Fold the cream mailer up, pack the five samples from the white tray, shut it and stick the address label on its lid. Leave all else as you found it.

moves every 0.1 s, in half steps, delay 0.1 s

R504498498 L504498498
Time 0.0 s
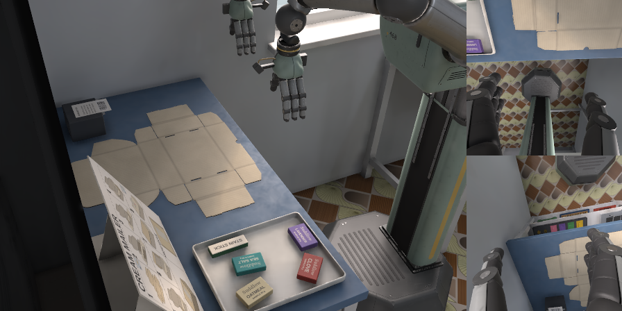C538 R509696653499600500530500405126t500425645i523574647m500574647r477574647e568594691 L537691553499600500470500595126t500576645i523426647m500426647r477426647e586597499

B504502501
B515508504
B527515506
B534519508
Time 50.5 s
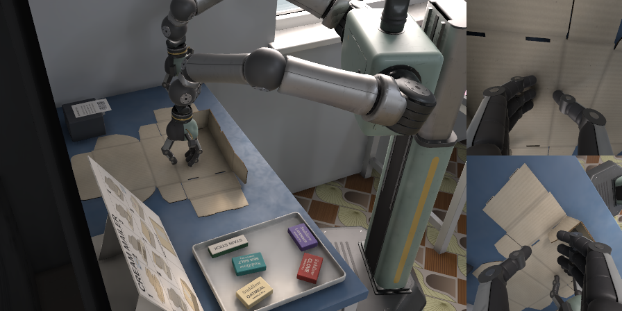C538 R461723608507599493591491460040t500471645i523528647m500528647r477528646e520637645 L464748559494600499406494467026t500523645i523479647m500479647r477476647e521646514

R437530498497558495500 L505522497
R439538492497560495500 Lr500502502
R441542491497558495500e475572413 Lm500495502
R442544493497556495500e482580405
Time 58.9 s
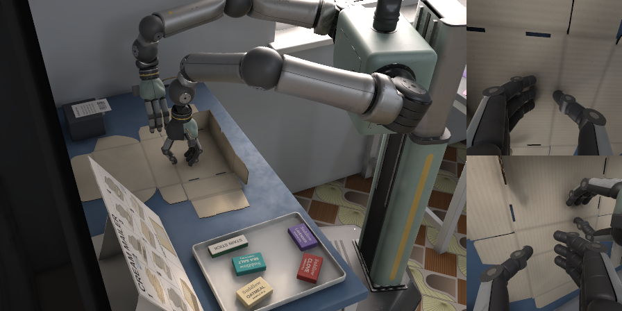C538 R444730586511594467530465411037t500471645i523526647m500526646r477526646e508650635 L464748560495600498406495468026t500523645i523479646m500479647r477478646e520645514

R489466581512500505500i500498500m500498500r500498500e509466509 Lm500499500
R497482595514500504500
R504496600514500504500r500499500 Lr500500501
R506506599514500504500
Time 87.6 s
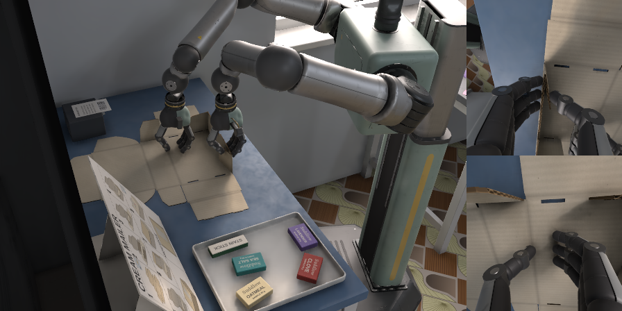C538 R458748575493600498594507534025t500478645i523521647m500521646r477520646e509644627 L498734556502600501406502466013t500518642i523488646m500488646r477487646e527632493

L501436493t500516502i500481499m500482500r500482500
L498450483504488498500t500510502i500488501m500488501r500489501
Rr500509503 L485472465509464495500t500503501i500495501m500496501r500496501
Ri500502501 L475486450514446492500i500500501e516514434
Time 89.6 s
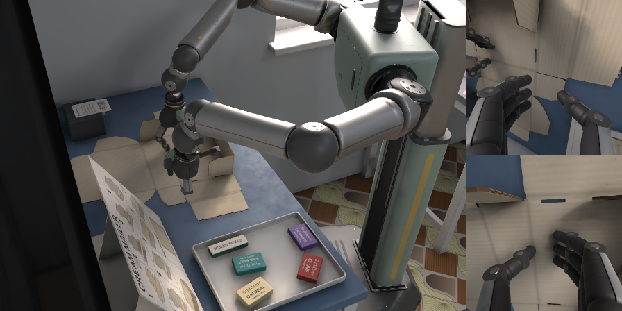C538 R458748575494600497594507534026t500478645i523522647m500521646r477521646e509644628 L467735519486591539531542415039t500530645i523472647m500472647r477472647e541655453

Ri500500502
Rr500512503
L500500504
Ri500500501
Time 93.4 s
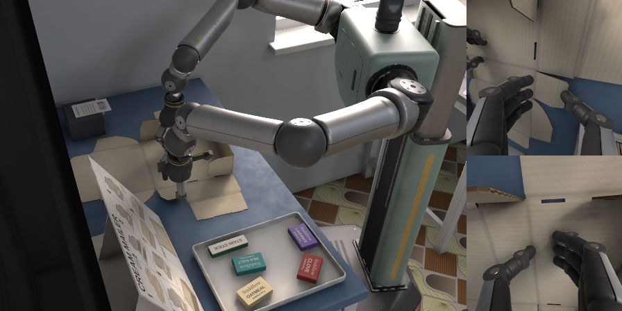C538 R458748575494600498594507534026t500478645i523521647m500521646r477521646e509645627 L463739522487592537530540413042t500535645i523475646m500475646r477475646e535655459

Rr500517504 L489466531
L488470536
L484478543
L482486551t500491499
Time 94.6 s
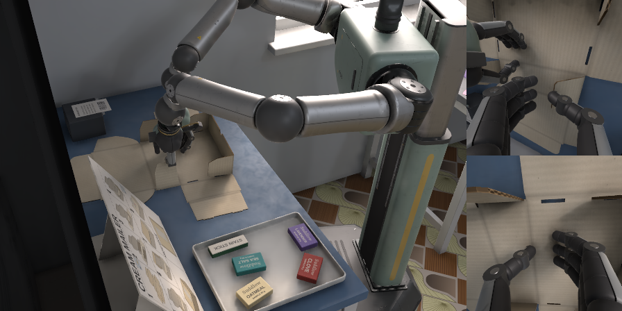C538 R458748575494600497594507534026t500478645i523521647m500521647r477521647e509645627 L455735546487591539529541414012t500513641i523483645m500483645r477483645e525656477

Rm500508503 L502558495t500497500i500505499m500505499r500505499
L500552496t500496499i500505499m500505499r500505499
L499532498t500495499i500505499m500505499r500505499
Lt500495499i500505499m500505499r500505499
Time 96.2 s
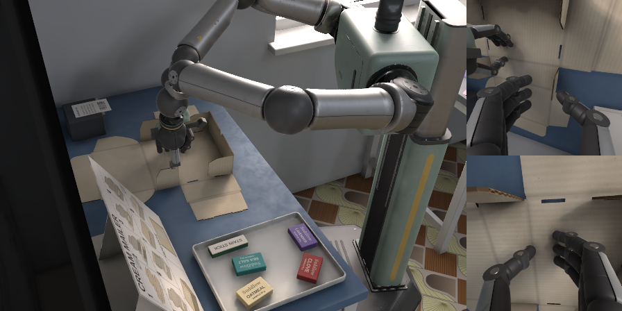C538 R458748575494600497594507534026t500478645i523521647m500521647r477522647e509645627 L459725533490595530531532410039t500529645i523472647m500472646r477472647e529646472

hold
Rr500516504
Rr500516504 L499502498
hold
hold
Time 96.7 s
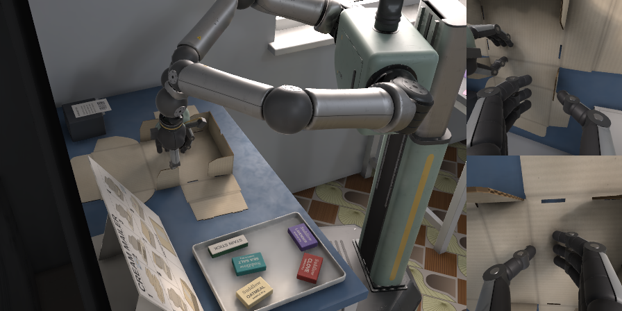C538 R458748575494600497594507534026t500478645i523521646m500521646r477522646e509645627 L459725533490595530531531410040t500530645i523472647m500472646r477472647e529646472

hold
R506522503 L500522496480500497500t500496500i500504500m500503500r500504500
R506510503i500499501 L501544493463500495500t500495500i500505500m500505500r500505500
R506500503m500507503 L500552500458500493500t500495500i500505500r500505500
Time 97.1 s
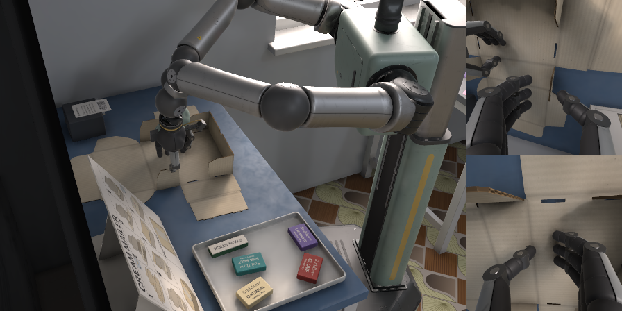C538 R458748575494600497594507534027t500478645i523521647m500522647r477522647e509644628 L459730531492598517531519407036t500527645i523475647m500474646r477475647e526645479

R509490504 L502550504460500494500t500495500i500505500m500505500r500505500
R506480503r500511502 L502528504474500498500t500495500i500505500m500505500r500505500
R505476502i500500499m500496499r500504501 Lt500495500i500505500m500505500r500505500
R504480498m500494498r500490498 L504498498t500495500i500505500m500505500r500505500
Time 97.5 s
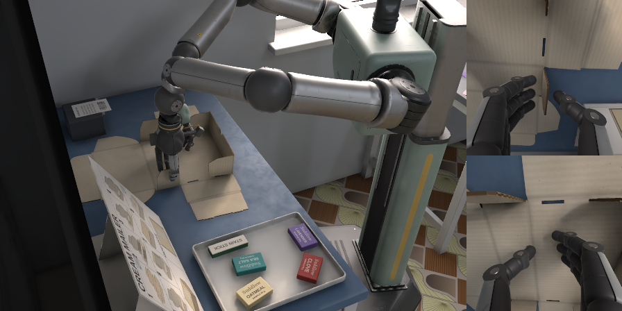C538 R458745576493600497594507535032t500477645i523520647m500527649r477536650e510642629 L459737531495600498531500405024t500522645i523480647m500480646r477480647e522645492

Rr500486497 Lt500495500i500505500m500505500r500505500
Ri500501500m500496498 Lt500495500i500505500m500505500r500505500
Rm500498499r500493498 Lt500495500i500505500m500505500r500505500
Lt500495500i500505500m500505500r500505500
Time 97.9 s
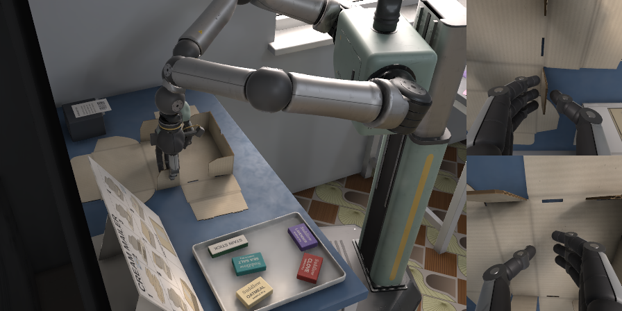C538 R458744575493600498594507534026t500477645i523521646m500521647r477523647e510641629 L459737531495600498531500405014t500517645i523486647m500485647r477486647e522645492

Lt500495500i500505500m500505500r500505500
Lt500495500i500505500m500505500r500505500
R503500501 Lt500495500i500505500m500505500r500505500
Lt500495500i500505500m500505500r500506500
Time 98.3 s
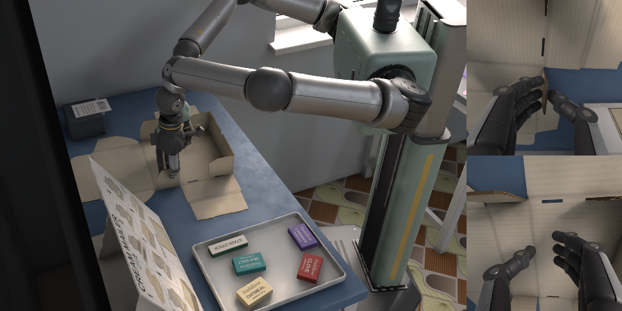C538 R458743575493600498594507534026t500477645i523521646m500521647r477522647e510641629 L459737531495600498531500405003t500512645i523491647m500491647r477491647e522645492

Lt500495500i500505500m500505500
L504498500t500494497i500503498m500502498r500503498
R504500503 L506498499t500483491i500509495m500507496r500508495
Lt500473483i500514492m500513493r500514492
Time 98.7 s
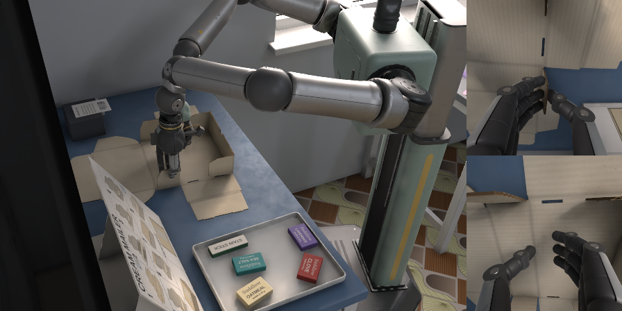C538 R458744576493600498594507534026t500477645i523521646m500521647r477522647e510641629 L459737531495600498531500405000t500510645i523493647m500493646r477493647e522645491

Lt500472482i500516492m500515493r500515492
Li500516492r500516492
hold
hold
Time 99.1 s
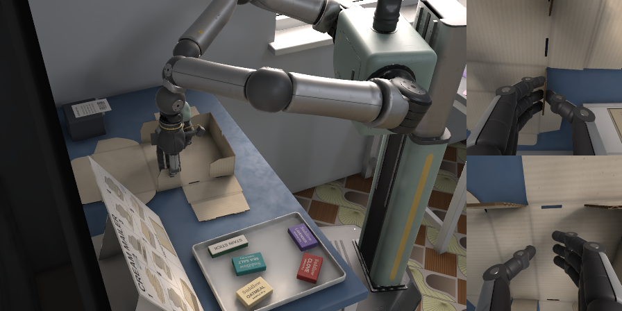C538 R458744576493600497594507534026t500477645i523521646m500521647r477522647e510641629 L459737531495600498531500405000t500508644i523493646m500494646r477494646e522645491

B496499500
B485495500
B470490500
B458485500
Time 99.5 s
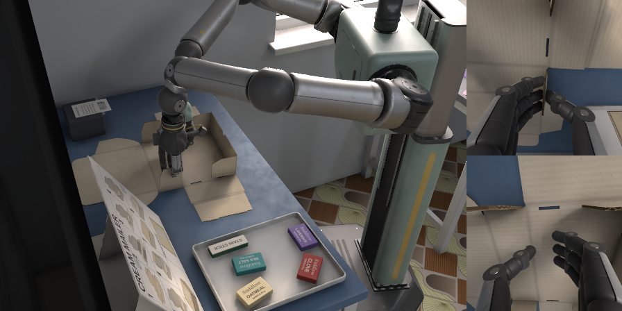C538 R463745578494600498594507534026t500477645i523521646m500521647r477522647e516641632 L464737533495600499532500405000t500508644i523493646m500493646r477494646e528645494

B451483500
B452483501
B459486501
B472491500
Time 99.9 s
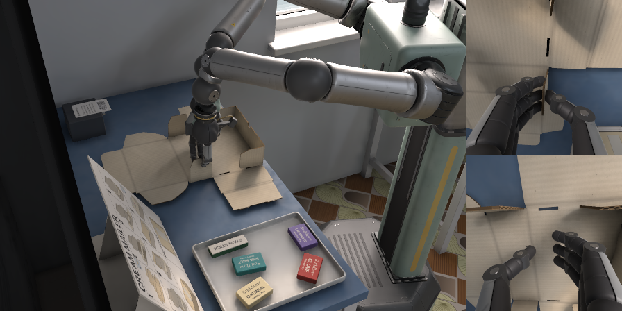C538 R485743587493600497593508535026t500477645i523521646m500521647r477522647e535641641 L486736543494600498532500405000t500508644i523493646m500493646r477494646e548645503

B488496500
hold
hold
hold
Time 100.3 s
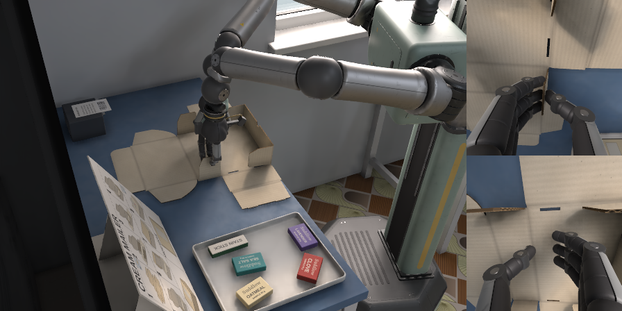C538 R486745588494600498594507535026t500477645i523521646m500521647r477522647e538642641 L487737544495600498531500405000t500508644i523493646m500493646r477494646e551646505

hold
Lt500474484i500517492m500515493
hold
hold
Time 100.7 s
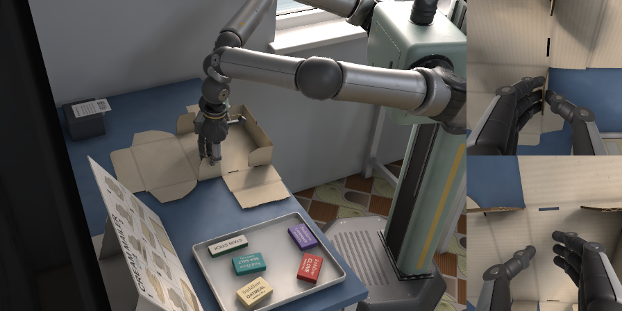C538 R487744588493600497594507535026t500477645i523521646m500521647r477522647e538641642 L488736544494600498532500405000t500508644i523493646m500493646r477494646e551645504

R514500508501498497500t500499500i500501500m500501500r500501500 L511498508500498500500e501492506
R526500515501496497500t500495500i500505500m500504500r500504500 L525498516e503484505
R533500519503496496500t500493500i500507500m500507500r500506500 L530496522500496500500e502490504
R535502518502496495500m500506500 L529496520500496500500e501496502
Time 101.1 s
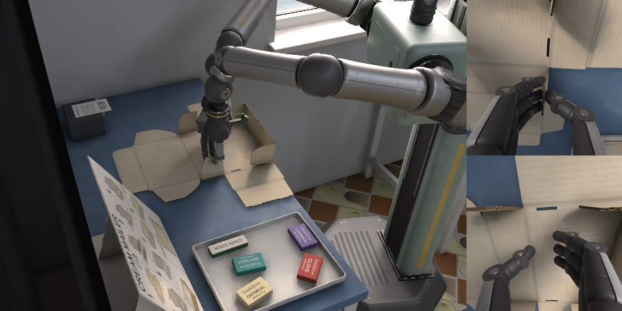C538 R490744590495600498593506536030t500476645i523523647m500523647r477523647e538641644 L491737546495600498533500406000t500508644i523493646m500493646r477494646e551643504

R533504519502496495500 L527498520500496500500
R530502518503496496500 L527500520500496500500
R530502518503496496500 L527500520500496500500
R530504518502496495500 L527498520500496500500t500480489i500514494m500512495r500512495
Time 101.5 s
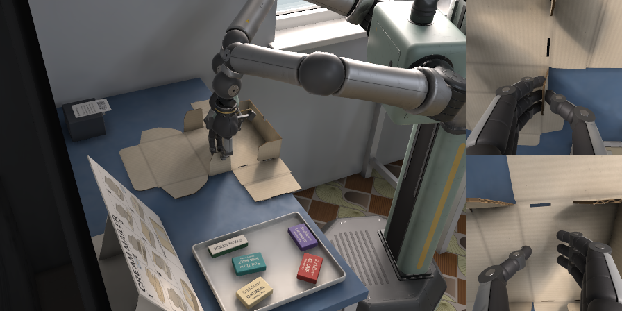C538 R498745595498600500592502540040t500471645i523528647m500528647r477527647e539639649 L497736551495600498536500407000t500508644i523493646m500493646r477494646e552642503

R520514512 L517498511t500493497i500505498m500504498r500504498
R509524504 Lt500501500i500499500m500499500r500499500
R502528499
R502528499 L504492500t500499500i500501500m500501500r500501500
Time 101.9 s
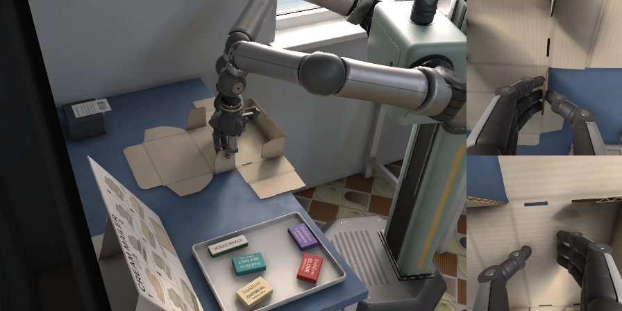C538 R500748596500600500591500540040t500471645i523528647m500529647r477528647e539641650 L499737552495600498537500407001t500510644i523491647m500492646r477492647e552642503

R503528501m500499500 L519456497508500502500t500499499i500501499m500501499r500501499e519466476
L535424490514498504500t500500499i500499499m500499499r500499499e538446445
L563436470515498503500t500505499i500494499m500494499r500494499e552462408
Rt500499501m500498501 L588472457517500502500t500510500i500489500m500490500r500489500e559492386
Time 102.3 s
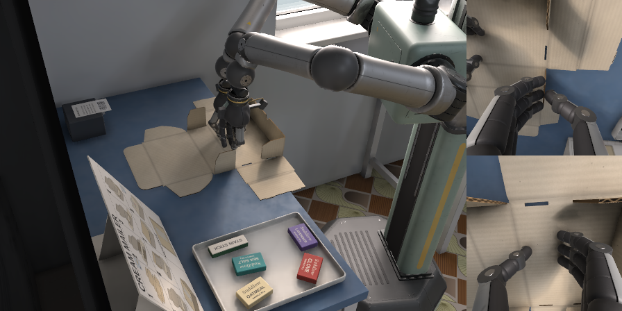C538 R500748596500600499591500540040t500471644i523528646m500529646r477528646e539642650 L507725550492600506538508408002t500510644i523491646m500491645r477492646e559634492

L599492448517500502500t500513501i500487501m500487501r500487501e569508376
L601496447517498502500t500514501i500487501m500487501r500487501e576518381
R504528500t500498501i500499501m500497501 L603506451517498502500t500514501i500488501m500487501r500487501e583528389
Rr500499501 L601514456517500502500i500491500m500490500r500490500e585544397
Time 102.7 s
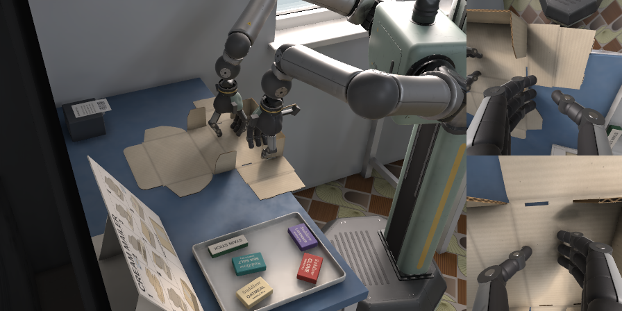C538 R500748596500600500591500540040t500471644i523528646m500529646r477528646e539642650 L528724539488598518538521410030t500525645i523476647m500476646r477477647e576638466

L596530463517500502500t500507500m500494500e584560407
Rr500499501 L588546470517500502500e580568422
Rt500498502m500497501 L563568482517500502500e566566441
L537582489517498502500i500499500e552564458
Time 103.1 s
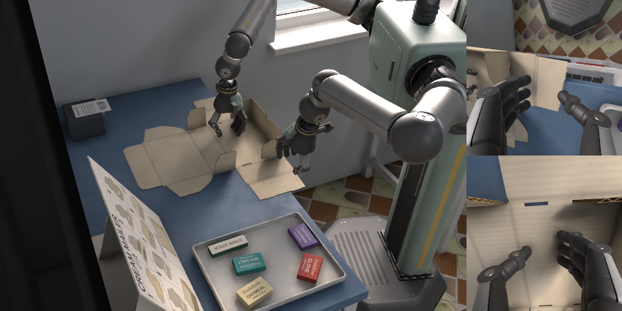C538 R500748596500600500591500540040t500471645i523527647m500528647r477528646e538642650 L547734533486594530537534414043t500531645i523471647m500471646r477471646e593651448

L513554495510498501500
L504520500
Rm500496500
Rt500497501
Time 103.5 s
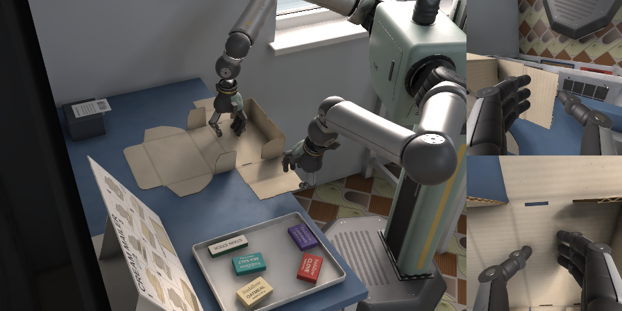C538 R500748596500600500591500540040t500471645i523528647m500529647r477528647e539642650 L549742532485593534538538415043t500531645i523470647m500471646r477471646e596657446

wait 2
L496500502
Rt500497501 L494500501
Rm500496500
Rm500495500
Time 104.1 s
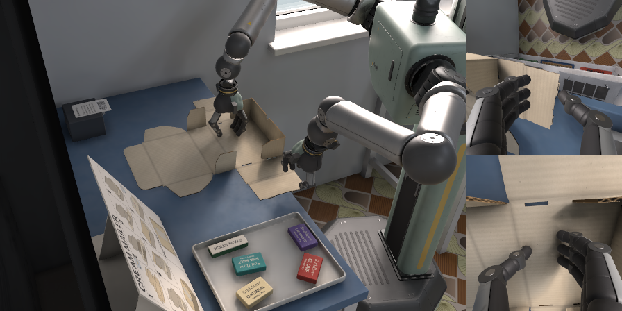C538 R500748596500600500591500540040t500471645i523528647m500529647r477528647e539642650 L548742532485593534538538415043t500531645i523470647m500471646r477471646e596656446

L499498503
Rt500496501
L498506501
L498526496500502500500
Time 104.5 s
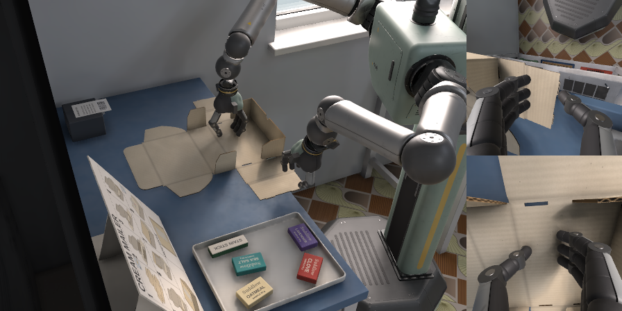C538 R500748596500600500591500540040t500471645i523527647m500528647r477528647e539642650 L548742532485593534538538415043t500531645i523470647m500471646r477470646e596657446

L498538496
Ri500501500 L494536506
L492524514
L493508513
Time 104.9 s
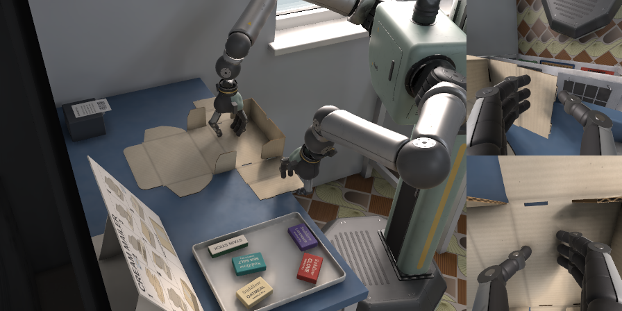C538 R500748596500600500591500540040t500471645i523527647m500528647r477528647e539642650 L547749533485593534537537415043t500532645i523470647m500471646r477470646e593660447

L496494509
L497484506
L497480506t500498500
L496474509500502500500t500497500
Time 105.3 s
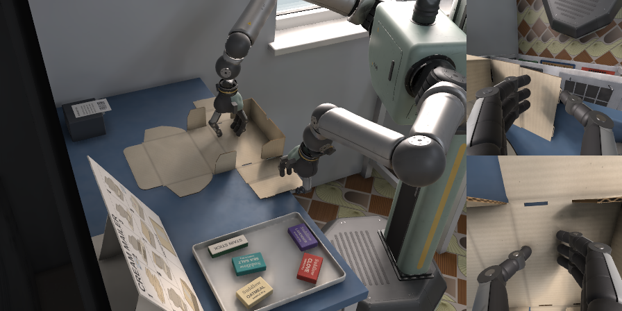C538 R500748596500600500591500540040t500471645i523527647m500528647r477528647e539642650 L547747534485593534537537415046t500534645i523470647m500471646r477470646e592659448

L493470513t500496500
L492468515t500495500
Rm500495500 L491466521t500493499
Ri500502500r500500501 L489466526t500492499e482474517
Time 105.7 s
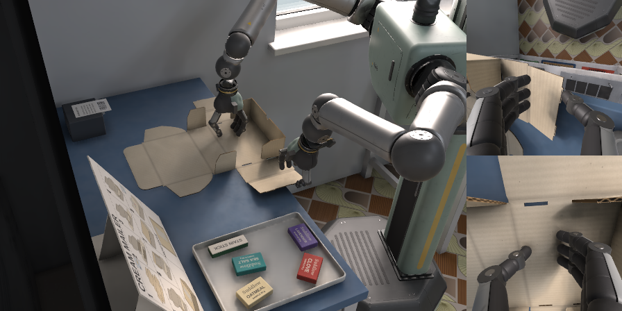C538 R500748596500600500591500540040t500471645i523527647m500528647r477527646e539642650 L546740536485593534537537415048t500537646i523470647m500471646r477470646e590655449

L487470530t500490499
L486474533t500489498
L482474535t500497499i500502500m500502500r500502500
L477470529497500499500t500497499i500503500m500503500r500503500
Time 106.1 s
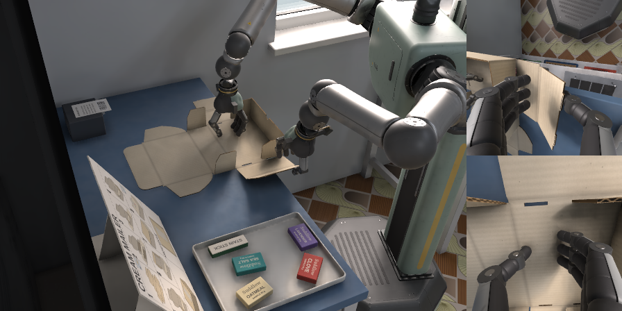C538 R500748596500600500591500540040t500471645i523528646m500528647r477527647e539642650 L543734542485593534536537415042t500531645i523471647m500471646r477471646e585650453

L469464526t500491498i500507499m500506499r500506499
Rt500497502 L464464531500500500500t500480494i500511497m500511497r500511497
Ri500500501r500501501 L460466540505500502500t500471489i500515495m500515496r500515496
L456466553512500505500t500479492i500510497m500510497r500510497
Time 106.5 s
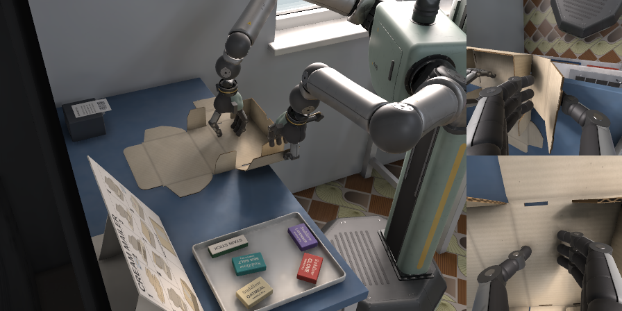C538 R500748596500600500591500540040t500471645i523529647m500528647r477528647e539642650 L536726549485593535536538415019t500518641i523481644m500481644r477481644e579646459

Ri500499500m500495499 L456472558515500506500t500486495i500510498m500510498r500510498e475492525
L456482558510500506500t500513507i500494503m500494503r500494503
L459492554504500503500i500494504m500494504r500495504
Rt500495501i500498500m500501500 L467502548497500499500t500512507r500494503
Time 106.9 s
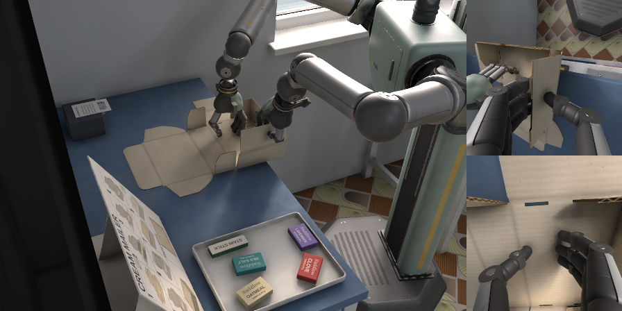C538 R500748596499600500591501540035t500471645i523529647m500524646r477528646e539642650 L527722561482589541535545418015t500515642i523483645m500483645r477483645e572644466

Rm500503501 L476508536495500498500t500501502i500500501m500500501r500500501
Ri500497500m500504501 L489506517t500497500
Rr500500501 L498490501496500497500i500501499
L502454487488500495500t500502500i500497500m500497500r500497500
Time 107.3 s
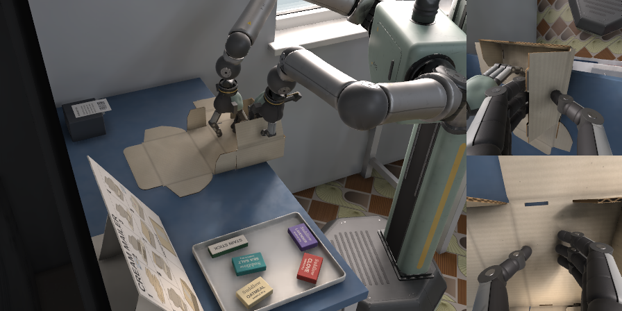C538 R500748596500600500592501540037t500471645i523529646m500525646r477528646e539642650 L524722566484591538536541416019t500519644i523482646m500482646r477482646e567643473

Ri500497500m500503500 L504426477483500493500t500508500i500492500m500492500r500492500e512436526
Ri500496500 L506414474479500491500t500511501i500490501m500490501r500490501
Rt500495502m500504501 L508430477482500492500t500510500m500492500r500492500
Rt500495502 L505460488488500495500t500507500m500496500
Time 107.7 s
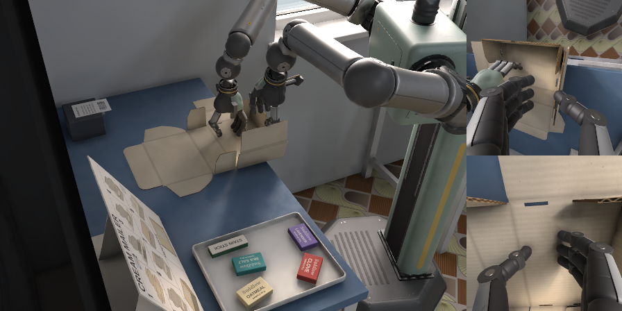C538 R500748596500600499592501540039t500471645i523529646m500527646r477528646e539642650 L525706561489596526538528412035t500527645i523474647m500474647r477474647e570630478

L500490496t500503500r500498500
hold
Ri500496501 L499500498
Rm500503501
